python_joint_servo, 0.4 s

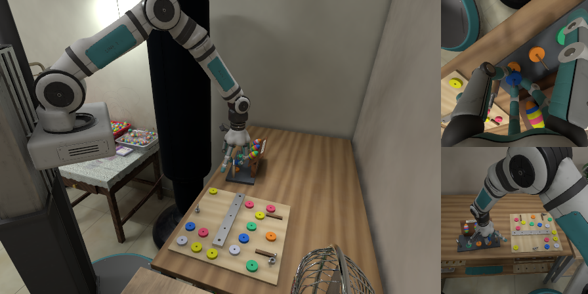R joints 1 50 95 0 35 38, 624 -13 70, 0 0 -100, 77 -64 0, 27, tips 0 -22 147, 107 -35 134, 12 16 146, -13 18 146, -106 -34 135. Torso joints 744. Camera 169 -811 612, 38 80 -46, 90 -43 1
arm.servo_j([0.025, 0.871, 1.650, 0.003, 0.617, 0.667])
arm.gripper.move(0.027)
arm.move_thumb(0.000, -0.022, 0.147)
arm.move_index(0.107, -0.035, 0.134)
arm.move_middle(0.012, 0.016, 0.146)
arm.move_ring(-0.013, 0.018, 0.146)
arm.move_little(-0.106, -0.034, 0.135)
torso.move(0.744)

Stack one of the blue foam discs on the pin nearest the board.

arm.servo_j([0.026, 0.937, 1.626, 0.003, 0.572, 0.666])
arm.move_thumb(0.000, -0.022, 0.146)
arm.move_middle(0.012, 0.017, 0.146)
arm.move_ring(-0.014, 0.018, 0.146)
arm.move_little(-0.107, -0.034, 0.135)
